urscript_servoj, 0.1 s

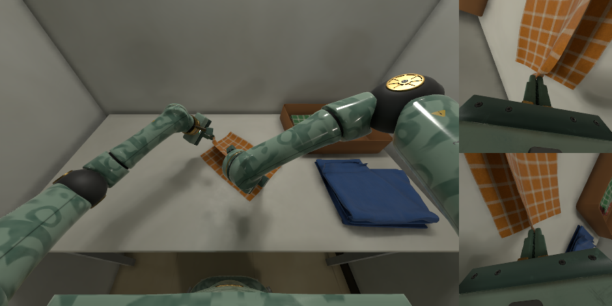R joints 103 12 -120 115 97 -108 96, 441 -101 99, 43 -34 -83, 61 -57 55, 2. L joints 61 22 -54 76 74 -72 -72, 646 82 98, 45 -42 -79, -59 53 -61, 3. Torso joints 319. Base. Head 0 49. Camera 152 0 552, 66 0 -75, 0 -100 0
servoj([1.7988, 0.2103, -2.0913, 2.0004, 1.6916, -1.8935, 1.6713]) # right
rq_move(251) # right
servoj([1.0708, 0.3845, -0.9398, 1.3341, 1.2909, -1.2592, -1.2556]) # left
rq_move(249) # left
set_torso([0.319])
set_base([0.000, 0.000, 0.0000])
set_head([-0.0014, 0.8503])

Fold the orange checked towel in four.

servoj([1.7630, 0.1572, -2.1157, 1.9845, 1.6691, -1.8980, 1.7306]) # right
rq_move(253) # right
servoj([1.0365, 0.4137, -0.9442, 1.3623, 1.2860, -1.2486, -1.2590]) # left
rq_move(242) # left
set_base([0.000, 0.000, 0.0002])
